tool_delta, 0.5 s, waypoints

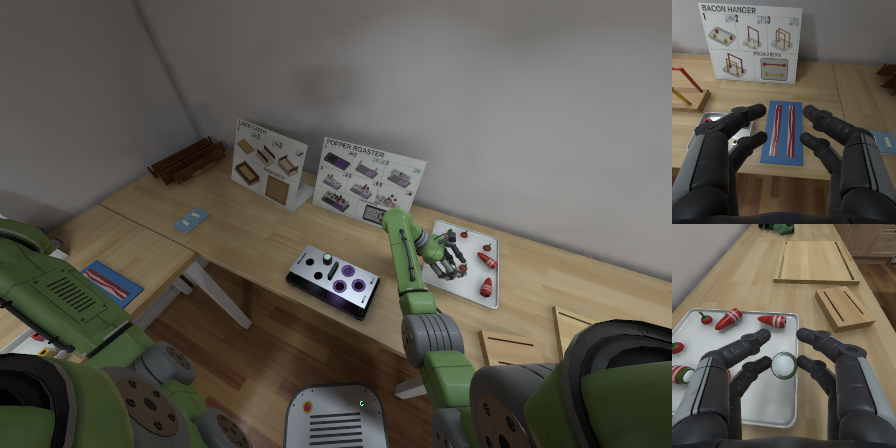R 377 621 350, 80 53 -29, -34 0 -94, 28, tips 19 -22 147, 18 22 147, -18 22 147, -18 -23 147. L -699 428 268, -76 58 31, 38 0 93, 40, tips 18 28 147, 18 -28 147, -18 -28 147, -18 28 147. Base. Camera 741, 0 76 65, 100 0 0

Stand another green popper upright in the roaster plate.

R510479460499500500501t500500500i500500500m500497499r500504499 L500500499500500500501t500501500i500500500m500500500r500501500 B500500500
